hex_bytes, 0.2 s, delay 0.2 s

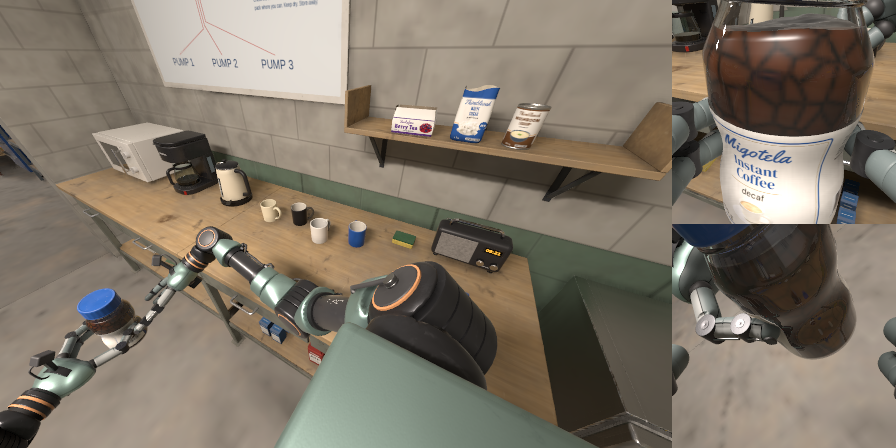R -481 528 327, -64 50 -59, -47 35 81, 118, tips 0 -68 146, 12 67 147, -12 67 147. L -543 539 291, 8 11 99, 99 10 -10, 65, tips 0 40 145, 12 -41 146, -12 -41 146. Camera 699, 0 60 80, 100 0 0

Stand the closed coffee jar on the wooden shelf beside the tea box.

82A8036F47A292B65E10080080080080080080080080080080A82A8027FA8267A39B3800800800800800800800800800
